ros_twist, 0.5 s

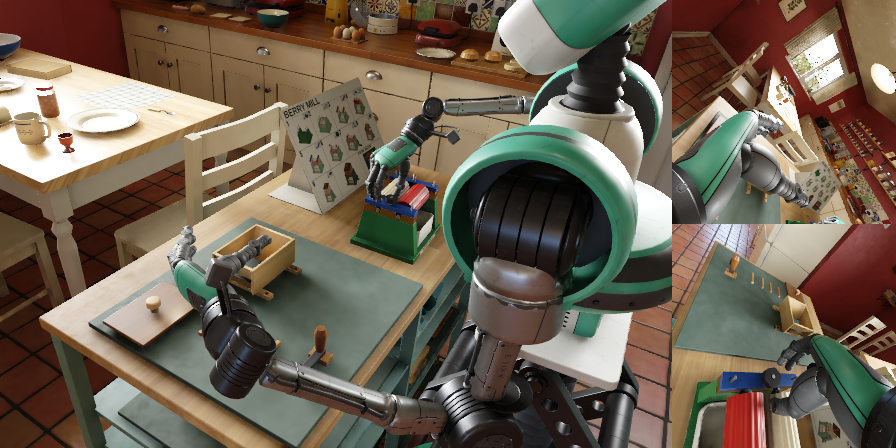R 415 -278 152, 4 6 -100, 44 89 7, 47, tips 11 12 125, 24 74 126, 6 75 126, -10 40 66, -22 39 60. L 410 278 322, 31 -95 8, -95 -30 12, 96, tips 15 12 123, 21 -106 124, 4 -106 125, -13 -107 122, -28 -104 102. Base. Camera -33 735 738, 42 -74 -52, -85 -52 5

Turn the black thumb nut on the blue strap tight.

right_twist: {linear: {x: -0.022, y: 0.005, z: -0.005}, angular: {x: -0.15, y: 0.07, z: 0.32}}
right_gripper: {position: 0.042}
right_thumb: {thumb_x: 0.003, thumb_y: 0.003, thumb_z: 0.000}
right_index: {index_x: 0.000, index_y: 0.000, index_z: 0.000}
right_middle: {middle_x: 0.000, middle_y: 0.000, middle_z: 0.000}
right_ring: {ring_x: 0.000, ring_y: 0.000, ring_z: 0.000}
right_little: {little_x: 0.000, little_y: 0.000, little_z: 0.000}
left_twist: {linear: {x: 0.000, y: 0.000, z: 0.000}, angular: {x: 0.00, y: 0.00, z: 0.00}}
left_gripper: {position: 0.096}
left_thumb: {thumb_x: 0.000, thumb_y: 0.000, thumb_z: 0.000}
left_index: {index_x: 0.000, index_y: 0.000, index_z: 0.000}
left_middle: {middle_x: 0.000, middle_y: 0.000, middle_z: 0.000}
left_ring: {ring_x: 0.000, ring_y: 0.000, ring_z: 0.000}
left_little: {little_x: 0.000, little_y: 0.000, little_z: 0.000}
cmd_vel: {linear: {x: 0.000, y: 0.000}, angular: {z: 0.000}}
